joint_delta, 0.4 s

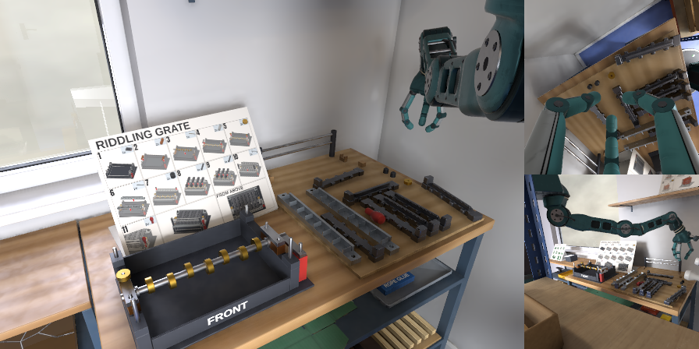R joints 25 69 36 -10 -66 -164, 672 -297 208, 0 0 -100, -76 64 0, 39, tips 0 -28 152, 24 14 152, -24 14 152. Torso joints 660. Base. Camera -205 324 562, 87 -15 -46, -18 -98 -1

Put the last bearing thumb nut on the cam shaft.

R500505497500498500500t500500500i500500500m500500500 T481 B500500500
